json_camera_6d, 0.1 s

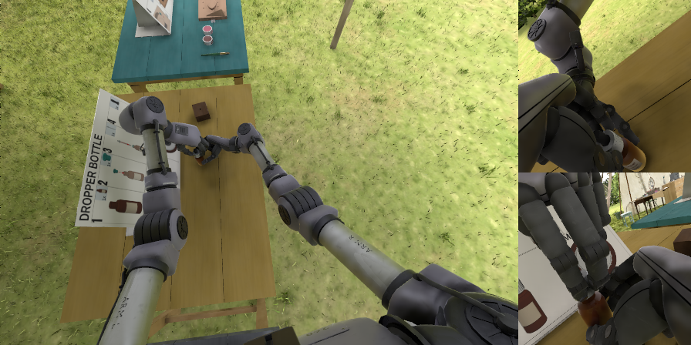R -228 -62 784, -72 64 28, -63 -77 15, 25, tips 15 24 125, 22 65 125, 5 63 125, -12 43 56, -28 40 51. L -230 -73 731, 0 37 93, -99 11 -5, 24, tips 16 -26 124, 22 -65 125, 5 -65 125, -11 -40 61, -27 -38 55. Base. Camera 747, 0 -36 -93
{"right": {"position": [-0.228, -0.062, 0.784], "rotation": [-0.311, 0.069, -0.948, -0.625, -0.766, 0.150], "gripper": 0.025, "thumb": [0.015, 0.024, 0.125], "index": [0.022, 0.065, 0.125], "middle": [0.005, 0.063, 0.125], "ring": [-0.012, 0.043, 0.056], "little": [-0.028, 0.040, 0.051]}, "left": {"position": [-0.230, -0.073, 0.731], "rotation": [0.116, 0.924, -0.365, -0.993, 0.107, -0.046], "gripper": 0.024, "thumb": [0.016, -0.026, 0.124], "index": [0.022, -0.065, 0.125], "middle": [0.005, -0.065, 0.125], "ring": [-0.011, -0.040, 0.061], "little": [-0.027, -0.038, 0.055]}, "base": [0.000, 0.000, 0.000]}

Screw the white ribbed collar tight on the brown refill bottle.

{"right": {"position": [-0.227, -0.058, 0.786], "rotation": [-0.313, 0.073, -0.947, -0.626, -0.765, 0.148], "gripper": 0.010, "thumb": [0.016, 0.054, 0.116], "index": [0.020, 0.044, 0.117], "middle": [0.005, 0.053, 0.121], "ring": [-0.012, 0.043, 0.056], "little": [-0.027, 0.040, 0.051]}, "left": {"position": [-0.229, -0.073, 0.732], "rotation": [0.540, 0.783, -0.310, -0.842, 0.501, -0.200], "gripper": 0.027, "thumb": [0.016, -0.026, 0.124], "index": [0.022, -0.066, 0.125], "middle": [0.005, -0.066, 0.125], "ring": [-0.011, -0.040, 0.063], "little": [-0.027, -0.038, 0.057]}, "base": [0.000, 0.000, 0.000]}
